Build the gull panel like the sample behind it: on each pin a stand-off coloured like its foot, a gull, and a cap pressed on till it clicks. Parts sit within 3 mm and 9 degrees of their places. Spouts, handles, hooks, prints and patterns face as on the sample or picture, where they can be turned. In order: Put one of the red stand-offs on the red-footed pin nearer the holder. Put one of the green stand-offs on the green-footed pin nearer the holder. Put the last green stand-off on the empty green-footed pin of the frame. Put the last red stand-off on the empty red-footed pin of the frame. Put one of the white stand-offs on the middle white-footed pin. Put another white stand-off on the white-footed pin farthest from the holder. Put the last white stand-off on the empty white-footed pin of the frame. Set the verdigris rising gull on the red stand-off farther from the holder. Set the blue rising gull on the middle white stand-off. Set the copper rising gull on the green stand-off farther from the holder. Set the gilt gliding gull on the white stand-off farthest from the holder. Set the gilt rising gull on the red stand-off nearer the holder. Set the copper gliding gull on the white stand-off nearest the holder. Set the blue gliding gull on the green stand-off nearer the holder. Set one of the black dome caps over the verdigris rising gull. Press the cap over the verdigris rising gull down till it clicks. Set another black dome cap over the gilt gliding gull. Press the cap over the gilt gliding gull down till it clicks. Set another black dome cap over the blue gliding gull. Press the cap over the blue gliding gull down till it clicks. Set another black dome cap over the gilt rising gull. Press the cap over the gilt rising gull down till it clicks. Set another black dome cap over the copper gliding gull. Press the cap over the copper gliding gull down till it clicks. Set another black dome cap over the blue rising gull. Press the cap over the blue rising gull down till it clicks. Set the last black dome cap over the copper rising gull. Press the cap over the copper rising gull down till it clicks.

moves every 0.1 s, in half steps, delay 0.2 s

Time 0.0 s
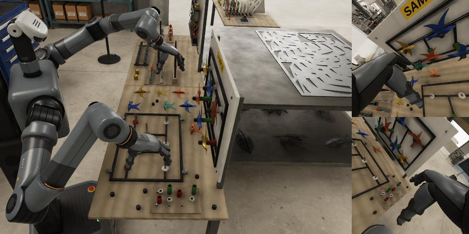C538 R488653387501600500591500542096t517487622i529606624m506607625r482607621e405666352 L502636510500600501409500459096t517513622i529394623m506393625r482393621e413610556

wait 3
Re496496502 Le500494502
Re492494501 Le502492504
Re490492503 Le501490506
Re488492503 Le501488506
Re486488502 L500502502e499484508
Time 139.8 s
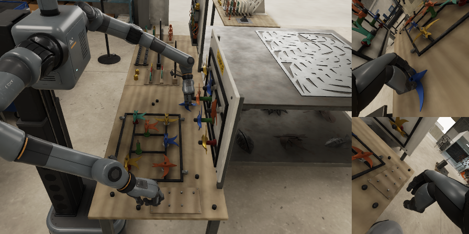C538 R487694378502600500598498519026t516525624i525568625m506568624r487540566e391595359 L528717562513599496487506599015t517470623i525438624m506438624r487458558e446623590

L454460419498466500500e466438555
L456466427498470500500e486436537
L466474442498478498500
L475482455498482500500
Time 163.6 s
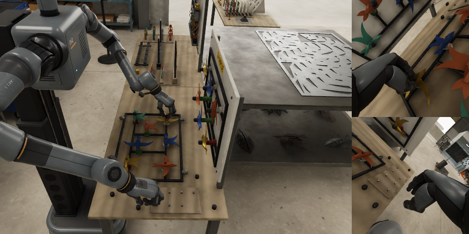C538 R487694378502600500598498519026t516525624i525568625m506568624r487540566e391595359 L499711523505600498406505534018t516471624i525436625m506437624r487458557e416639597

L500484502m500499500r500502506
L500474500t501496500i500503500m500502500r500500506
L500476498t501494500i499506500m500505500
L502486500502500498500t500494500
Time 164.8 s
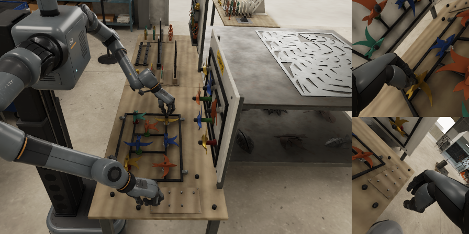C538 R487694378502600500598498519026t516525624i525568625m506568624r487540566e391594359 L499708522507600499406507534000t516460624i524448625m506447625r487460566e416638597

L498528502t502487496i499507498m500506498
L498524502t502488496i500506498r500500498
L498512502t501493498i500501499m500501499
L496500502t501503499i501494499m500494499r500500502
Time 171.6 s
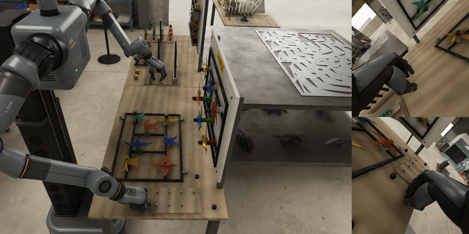C538 R476723391505600502598494520012t516531624i525560625m506558625r487540566e378626370 L483693587501600501401501516026t516474624i525432625m506432624r487460566e394588615

Rt501512497r500500497
R500500500i499492498m500495498r500500497
R500488502r500500497
R499476510r500500497
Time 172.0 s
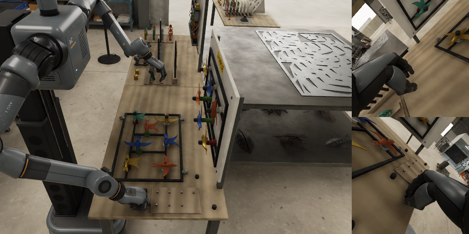C538 R476722391505600502598495520010t516532624i525559625m506558624r487540562e378626370 L483693587501600501401501516026t516474624i525432625m506432624r487460566e394588615

R496468540500498500500
R493466570500494500500r500501497
R491462587500494500500
R488460595500494500500
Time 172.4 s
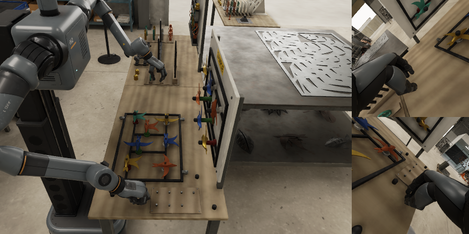C538 R475716401505600502597494522010t516532624i525559626m506558624r487541559e375625370 L483693587501600501401501516026t516474624i525432625m506432624r487460566e394588615

R488458597500494500500r500501499
R490460595500492500500
R490460595500492500500
R490458595502494500500
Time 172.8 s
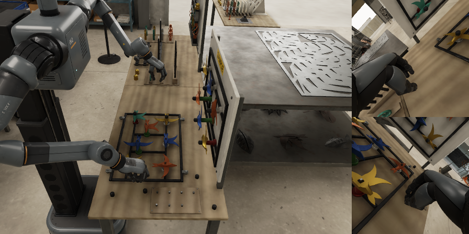C538 R473708420505600501596494526010t516532624i525559626m506558624r487542557e372630374 L483693587501600501401501516026t516474624i525432625m506432624r487460566e394588615

R490460597502494500500
R487464599500492500500e518538522
R487474599500492500500
R489484599502494500500
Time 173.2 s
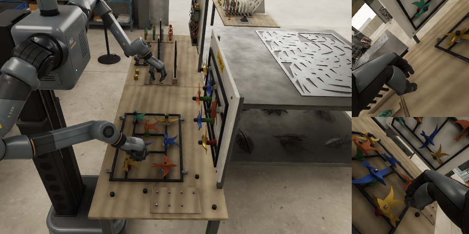C538 R470700441506600502595494531010t516532624i525559626m506558624r487542557e374637379 L483693587501600501401501516026t516474624i525432625m506432624r487460566e394588615

R490496597502494502500
R490506589500494502500
R493508564500494500500
R496504538t502512497i499492497m500496498r500501499
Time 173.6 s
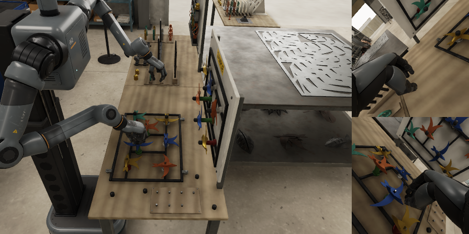C538 R468698461505600502594495535010t516532624i525559626m506558624r487542557e379649389 L483693587501600501401501516026t516474624i525432625m506432624r487460566e394588615

R496502516
hold
hold
hold
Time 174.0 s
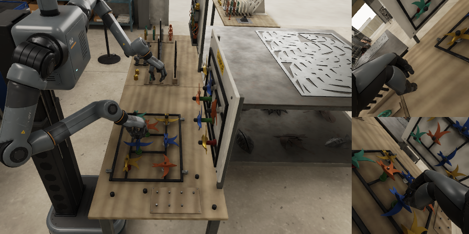C538 R467699466505600502593494536010t516532624i525559625m506558624r486543556e380651392 L483693587501600501401501516026t516474624i525432625m506432624r487460566e394588615

hold
R500508500504500500500
R500514500506500503500
R500516498506500503500
R500516498t502509497i500494498m500497499
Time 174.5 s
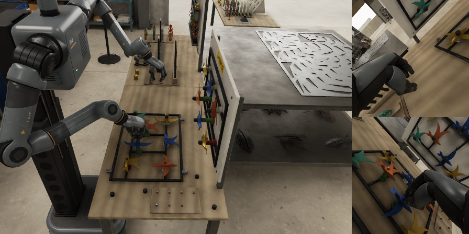C538 R467700466505600504593494536010t516532624i525559625m506558624r486543556e379651392 L483693587501600501401501516026t516474624i525432625m506432624r487460566e394588615

R500516500t501503499i500498499m500499499
R500512500t500499500i500501500m500501500
R500508500t500499500i500501500
R500504500t500498500i500502500m500502500
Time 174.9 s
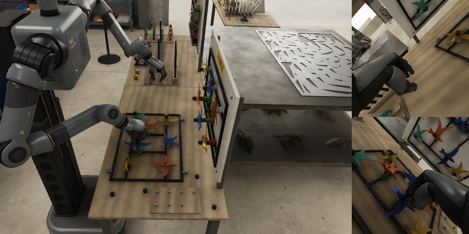C538 R467703466504600506593494536011t516531624i525559625m506558624r486543556e379651392 L483693587501600501401501516026t516474624i525432625m506432624r487460566e394588615

R500502500t500498500i500502500m500503500
Rt500495500i501507500m500506500r500499502
Rt500498499i500505499r500499505
Ri500503499r500497507
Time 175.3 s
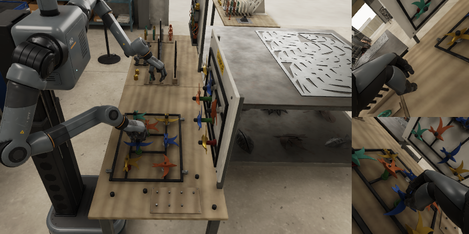C538 R467704466504600506593494536018t516528624i525563625m506562624r486543557e379651392 L483693587501600501401501516026t516474624i525432625m506432624r487460566e394588615

R500498500t501501500r500498507
R500484500t501501500i500499500r500499505
R500474500t501503500i500498500m500498500r500500504
R502478500496500498500t500505500i500496500m500495500r500500502
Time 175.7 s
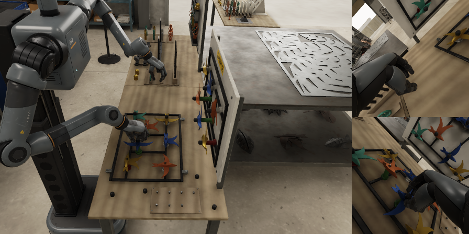C538 R467704466504600506593494536022t516527623i525566624m506565624r487540564e379651392 L483693587501600501401501516026t516474624i525432625m506432624r487460566e394588615

R502488500492500497500t500505500i500496500
Rt500504500i500496500m500495500
R500500502t500504500i500496500m500495500
R500506500t500504500i500496500m500495500
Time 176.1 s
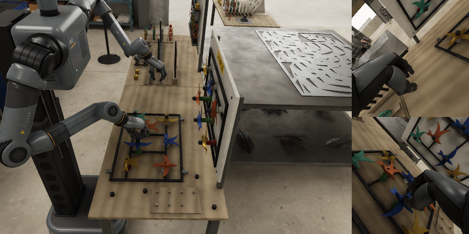C538 R468700466505600503593494536012t517532624i525561624m506560624r487540567e380651392 L483693587501600501401501516026t516474624i525432625m506432624r487460566e394588615

R500510500t500504500i500496500m500495500
R500514500t500504500i500495500m500495500
R500518500t500504500i500495500m500496500
R498522500t500505500i500495500m500499500
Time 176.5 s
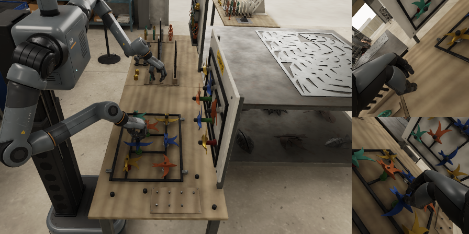C538 R468701467505600503593494536003t517536624i524557625m506555625r487540567e379652393 L483693587501600501401501516026t516474624i525432625m506432624r487460566e394588615

R498528500
Rt501503499i500499499m500498499
R500524500t501505498i500499499m500497499r500500499
R500512500t501502498i500502499m500500499
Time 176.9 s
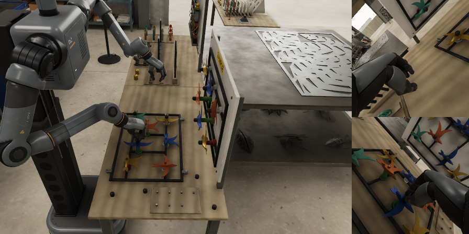C538 R467702467507600503593493536000t516538624i524553625m506554625r487540567e379652393 L482693587501600501401501516026t516474624i525432625m506432624r487460566e394588615

R500500500t500497500i501507501m500506500r500501500e505496492
R500496500t500493500i501511501m500509500r500500501
R500494500t500492500m500509500
Rt500493500
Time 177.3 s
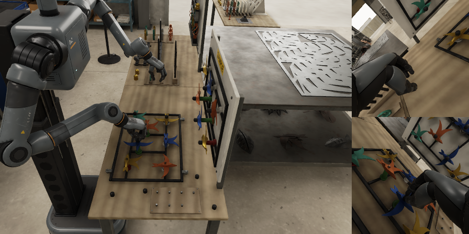C538 R468701467505600502593494536007t517535623i525559625m506559624r487541566e380651392 L483693587501600501401501516026t516474624i525432625m506432624r487460566e394588615

R500502500t500497500
R500512500
R500520500t500504500i500496499m500498500
R498520498t500505500i499494499m500496500
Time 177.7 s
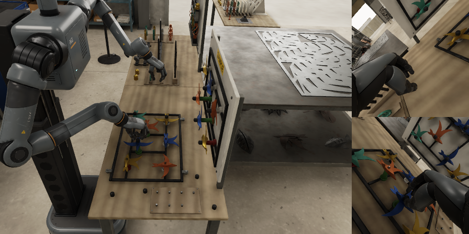C538 R468702467505600503593494536019t516529623i525564625m506564624r487540567e380651392 L483693587501600501401501516026t516474624i525432625m506432624r487460566e394588615

R498512498t500503500m500496500
Rt500499500i500496500m500496500
R500502498i500501500m500495500
hold
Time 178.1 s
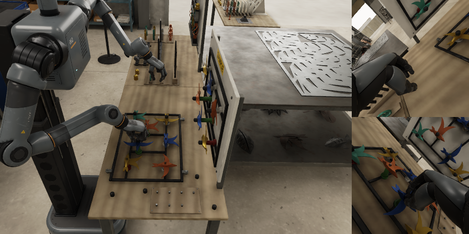C538 R467705466505600503593494536013t516531624i525560625m506560624r487540567e379651393 L483693587501600501401501516026t516474624i525432625m506432624r487460566e394588615

Rt501501500i500499500m500501500
Rt501506499i500496499m500499499r500500499
Rt501507498r500500497
R500498500t500505499
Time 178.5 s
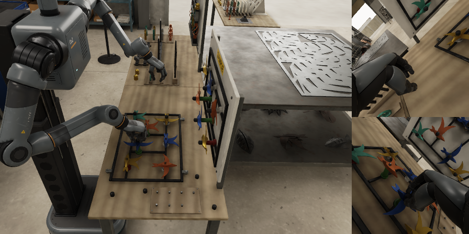C538 R467705466505600503593494536012t517530624i525560625m506558624r487540567e379651393 L483693587501600501401501516026t516474624i525432625m506432624r487460566e394588615

R500496500t500505499i500495499m500498499r500500497
Rt500506499r500500497
Rt501507498m500497499r500500497
Rt501508498i500494498r500500497
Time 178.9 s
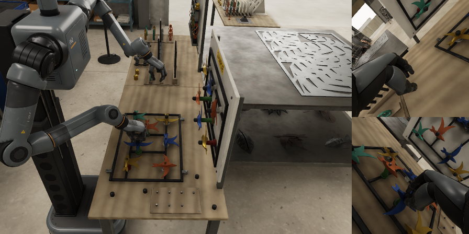C538 R467705466505600503593494536011t516531624i525560625m506558624r487540562e379651393 L483693587501600501401501516026t516474624i525432625m506432624r487460566e394588615

Rt501509498m500497499r500500497
Rt501507498i500495498r500500498
R500500500t500502500i500498500m500499500r500500501
R500502500t500499500i500501500m500501500
Rt500499500i500502500m500502500
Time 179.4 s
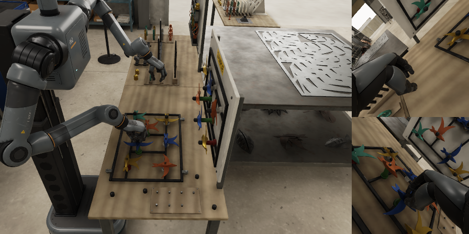C538 R467705466505600503593494536011t516531624i525560625m506557624r487540560e379651393 L483693587501600501401501516026t516474624i525432625m506432624r487460566e394588615

Rt500498500i500502500m500503500
Rt500498500i500503500m500503500
R500498498t500494500i501507500m500507500r500500501
R500484498t500495500m500508500r500500503
R498468496500502500500t500497500r500500504
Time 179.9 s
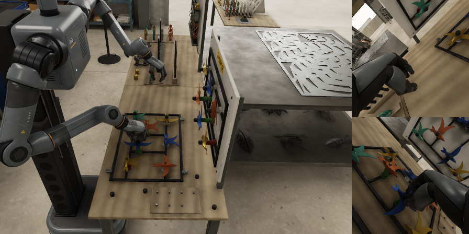C538 R467705466505600503593494536018t516528624i525564625m506562624r487540561e379651392 L483693587501600501401501516026t516474624i525432625m506432624r487460566e394588615

R492454477500510500500r500500504
R483450452500520500500
R474474425500530500500
R470506406498538500500r500500501
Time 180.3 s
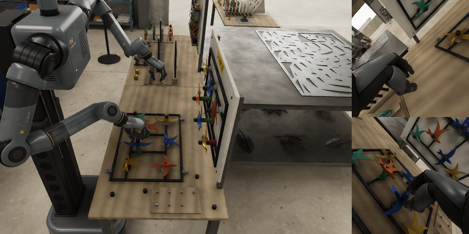C538 R466696461505600502595494529027t516525624i525569625m506568624r487540566e375648390 L483693587501600501401501516026t516474624i525432625m506432624r487460566e394588615

R468530400498542500500i500499500e419456503
R468540400498542500500
R468546400498542500500
R468546402500542500500
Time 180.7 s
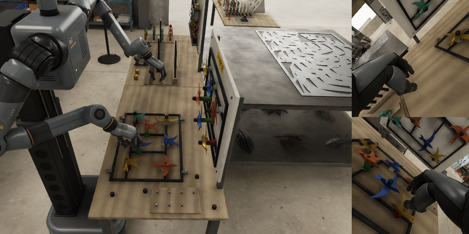C538 R459700441506600501600494501027t516525624i525568625m506568624r487540567e358639391 L483693587501600501401501516026t516474624i525432625m506432624r487460566e394588615

R468546402500542500500
R468546404498540500500e458486536
R470546408498538500500e470492533
R473542417498534500500e478498534
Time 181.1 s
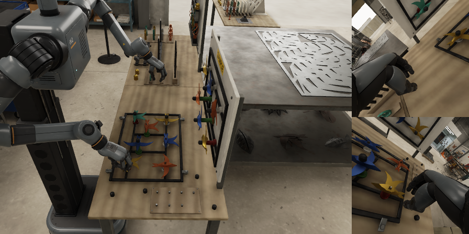C538 R453710420506600499595494471027t516525624i525568625m506568624r487540567e347634398 L483693587501600501401501516026t516474624i525432625m506432624r487460566e394588615

R480530440498526500500e487502527
R488518464500516500500e494504515
R494508483500508500500
hold
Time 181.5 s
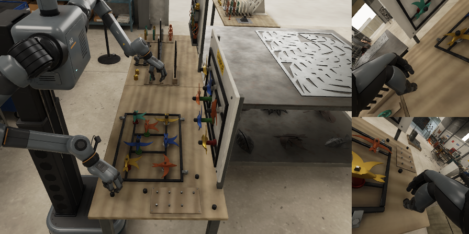C538 R449716407506600498588494454027t516525624i525568625m506568624r487540567e343634403 L483693587501600501401501516026t516474624i525432625m506432624r487460566e394588615

hold
hold
hold
R500508500
R500518500
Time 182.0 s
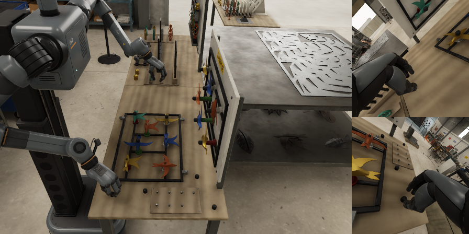C538 R448717406506600498587494452027t516525624i525568625m506568624r487540567e343634404 L483693587501600501401501516026t516474624i525432625m506432624r487460566e394588615

R500524500
R500524500
R500518500
R500512500t501504500i500496500m500498501
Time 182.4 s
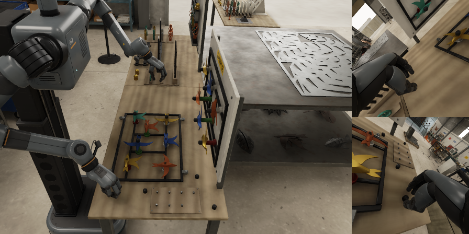C538 R448721406506600498587494452027t516525624i525568625m506568624r487540567e344636406 L483693587501600501401501516026t516474624i525432625m506432624r487460566e394588615

R500506500t501506500i499494500m500496501
R500504500i499493500m500495500
Rt500506500i499493500m500494500
Rt500506499i499493499m500494499
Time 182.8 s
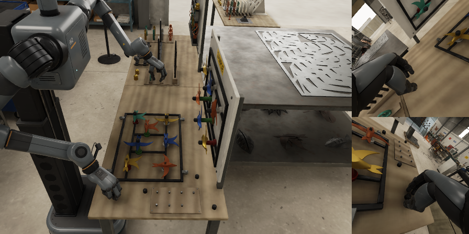C538 R448723406506600498587494452020t517528624i525564625m506566625r487540567e344637406 L483693587501600501401501516026t516474624i525432625m506432624r487460566e394588615

Rt500506500i499493500m500494500
Rt500501499i500498499m500494499
Rm500495500
Rt501505499i500495499m500499500
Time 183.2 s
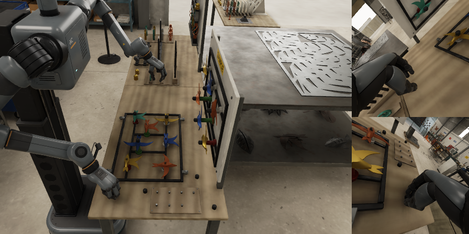C538 R448723406506600498587494452012t516530624i524558626m506558625r487540567e344637406 L483693587501600501401501516026t516474624i525432625m506432624r487460566e394588615

Rt501510498i499492498m500499499r500500499
Rt501514497i499491498m500497498r500500497
Rt502515496i499491497
Rm500496498r500500497
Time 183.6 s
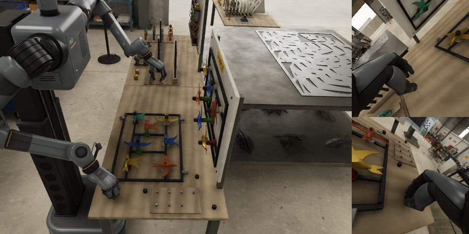C538 R448723406506600498587494452011t516530624i524557626m506557625r487540566e344637406 L483693587501600501401501516026t516474624i525432625m506432624r487460566e394588615

R500502498r500500497
R500490500500498500500r500500497
R501476506498494500500
R507462527498484500500r500500497
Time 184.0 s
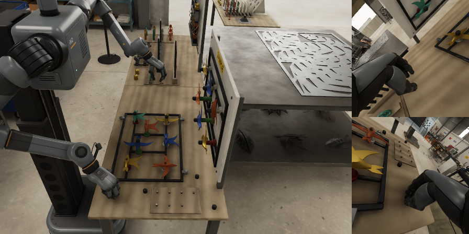C538 R448722406506600498587494452010t516531624i524557626m506557624r487540562e344637406 L483693587501600501401501516026t516474624i525432625m506432624r487460566e394588615

R515452552500472500500e509478457
R521444569500462500500
R524442577500456500500r500501498
R523448581500454500500
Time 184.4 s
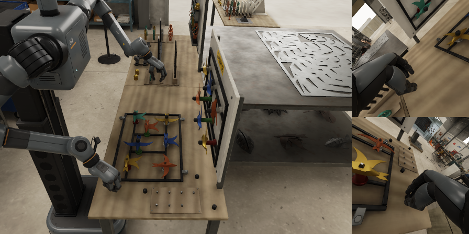C538 R451712416506600498595494470010t516531624i524557626m506557624r487540559e345632398 L483693587501600501401501516026t516474624i525432625m506432624r487460566e394588615

R523456583500452500500
R523472583502454500500r500501499
R520488575502458500500
R516500554502468500500e554512468
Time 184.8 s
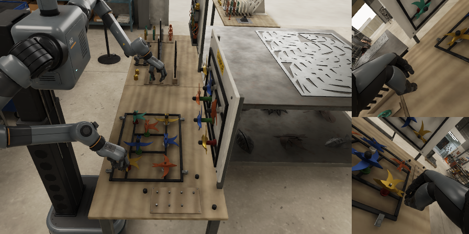C538 R456703433506600500600494504010t516531624i524557626m506557624r487541557e355632387 L483693587501600501401501516026t516474624i525432625m506432624r487460566e394588615

R511504531500480500500
R504504515
hold
R500500500502500500500
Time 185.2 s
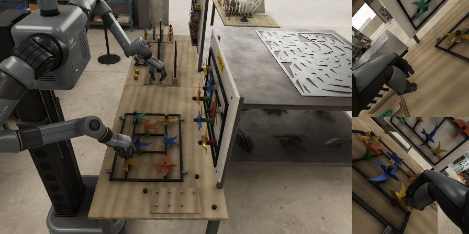C538 R458703441506600500598494520010t516531624i524557626m506557624r487542557e363634383 L483693587501600501401501516026t516474624i525432625m506432624r487460566e394588615

hold
hold
R500500500
hold
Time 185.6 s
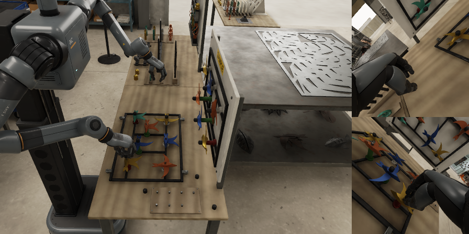C538 R458703441506600501598494520010t516531624i524557626m506557624r487542557e363634382 L483693587501600501401501516026t516474624i525432625m506432624r487460566e394588615

hold
R500504502502500502500
R500508502504500502500
R502512502504500502500
R500514500t502510498i499493498m500497499r500501500
